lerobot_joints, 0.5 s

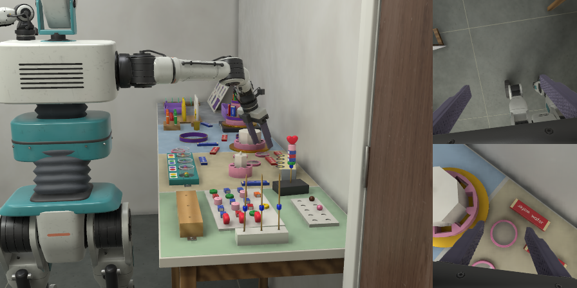R joints 84 70 -105 57 -101 56 -125, 498 -707 54, 21 -35 -91, -86 -50 0, 76. L joints 120 42 -95 106 -65 98 -115, 406 172 312, 0 0 -100, 0 -100 0, 128. Torso joints 377. Base. Camera -1486 -282 556, 96 -11 -24, -12 -99 0
{"right_j1.pos": 83.6, "right_j2.pos": 70.0, "right_j3.pos": -104.8, "right_j4.pos": 56.7, "right_j5.pos": -100.5, "right_j6.pos": 55.7, "right_j7.pos": -125.5, "right_grip.pos": 59, "left_j1.pos": 119.5, "left_j2.pos": 41.7, "left_j3.pos": -95.2, "left_j4.pos": 105.8, "left_j5.pos": -64.8, "left_j6.pos": 97.9, "left_j7.pos": -115.0, "left_grip.pos": 100, "t1.pos": 377.1, "forward.pos": 0.0, "left.pos": 0.0, "turn_left.pos": 0.0}

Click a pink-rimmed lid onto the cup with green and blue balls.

{"right_j1.pos": 79.4, "right_j2.pos": 68.3, "right_j3.pos": -105.2, "right_j4.pos": 54.5, "right_j5.pos": -99.3, "right_j6.pos": 51.7, "right_j7.pos": -124.8, "right_grip.pos": 59, "left_j1.pos": 119.5, "left_j2.pos": 41.7, "left_j3.pos": -95.2, "left_j4.pos": 105.8, "left_j5.pos": -64.8, "left_j6.pos": 97.9, "left_j7.pos": -115.0, "left_grip.pos": 100, "t1.pos": 377.1, "forward.pos": -0.1, "left.pos": 0.0, "turn_left.pos": 0.0}
